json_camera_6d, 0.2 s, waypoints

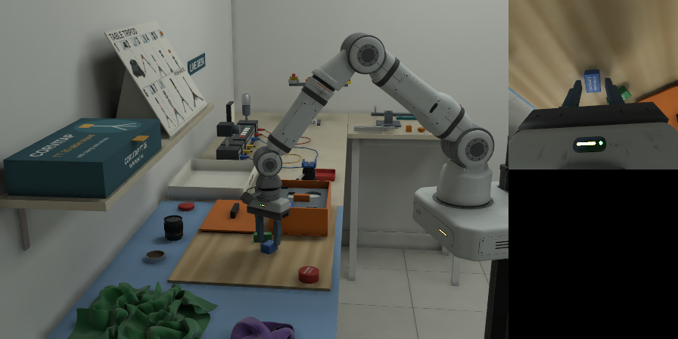R 40 191 1744, 2 96 30, -81 -16 56, 44. Base. Camera 743, -2 -96 -29
{"arm": {"position": [0.040, 0.191, 1.744], "rotation": [-0.581, 0.252, -0.774, -0.813, -0.156, 0.561], "gripper": 0.044}, "base": [0.000, 0.000, 0.000]}

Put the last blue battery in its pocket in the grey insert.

{"arm": {"position": [0.040, 0.203, 1.748], "rotation": [-0.588, 0.248, -0.770, -0.808, -0.150, 0.569], "gripper": 0.044}, "base": [0.000, 0.000, 0.000]}
